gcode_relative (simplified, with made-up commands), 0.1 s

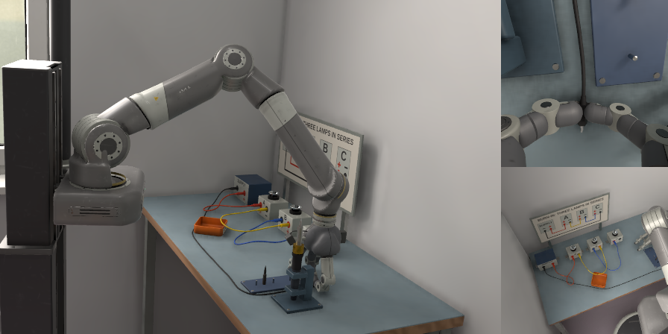R 625 -63 807, 0 2 -100, -15 99 2, 1, tips 0 -15 158, 30 111 168, 0 10 160, -30 110 168. Camera 204 -1486 1487, 15 96 -24, 99 -14 7

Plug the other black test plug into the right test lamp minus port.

G91 G1 X0.0 Y-0.1 Z0.0 A0.0 B0.0 C0.0 S0.0
